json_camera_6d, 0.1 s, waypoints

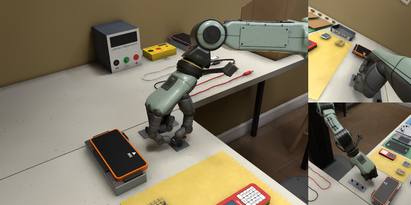R 45 92 691, 11 91 39, -91 25 -34, 3, tips 22 40 129, 24 72 130, 8 52 89, -14 49 80. Camera 461, -6 -85 -52
{"arm": {"position": [0.045, 0.092, 0.691], "rotation": [0.407, 0.316, -0.857, -0.907, 0.253, -0.338], "gripper": 0.003, "thumb": [0.022, 0.040, 0.129], "index": [0.024, 0.072, 0.130], "middle": [0.008, 0.052, 0.089], "ring": [-0.014, 0.049, 0.080]}}

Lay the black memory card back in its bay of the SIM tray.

{"arm": {"position": [0.037, 0.087, 0.684], "rotation": [0.417, 0.341, -0.842, -0.909, 0.181, -0.377], "gripper": 0.004, "thumb": [0.022, 0.040, 0.129], "index": [0.024, 0.072, 0.130], "middle": [0.008, 0.052, 0.089], "ring": [-0.014, 0.049, 0.080]}}
